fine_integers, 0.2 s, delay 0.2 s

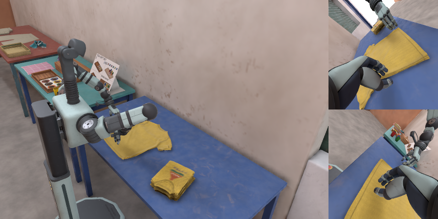R 278 -10 83, -11 2 -99, 8 100 1, 16, tips 13 25 104, 17 53 106, 3 54 105, -11 54 102. L 368 236 81, -10 -9 -99, -35 94 -5, 20, tips 13 -23 104, 18 -56 105, 3 -56 105, -10 -56 102. Base. Camera -253 -1327 1151, 48 71 -51, 83 -55 2
27751,-960,8322,-1222,-30243,-268,1597,1270,2502,10432,1740,5331,10561,333,5387,10539,-1079,5364,10211,36835,23572,8108,5327,-29803,1058,2013,1261,-2289,10433,1760,-5570,10549,327,-5552,10548,-1033,-5588,10173,0,0,0

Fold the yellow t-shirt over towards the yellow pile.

27290,6864,8476,-267,-30248,154,1636,1314,2544,10411,1740,5362,10490,333,5437,10481,-1077,5372,10209,44403,25402,8310,6666,-29609,1122,1987,1251,-2208,10435,1762,-5563,10551,324,-5487,10548,-1035,-5582,10176,21,9,-3
